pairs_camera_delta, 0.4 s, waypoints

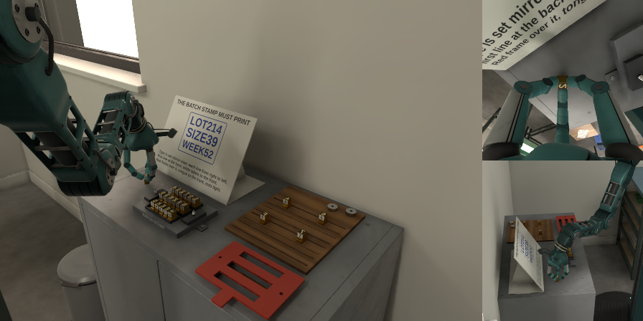R -281 41 1064, 1 90 43, -23 42 -88, 13, tips 0 -16 153, 14 8 153, -10 6 151. Base. Camera 1426, 0 -90 -43

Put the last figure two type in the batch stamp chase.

position x=+5 y=-17 z=-27 rotation rx=-1.1 ry=+4.7 rz=+1.0 grip=-13 thumb thumb_x=+0 thumb_y=+5 thumb_z=-2 index index_x=-5 index_y=-3 index_z=-2 middle middle_x=+1 middle_y=+0 middle_z=+0 | base forward=+0 left=+0 turn_left=+0.0
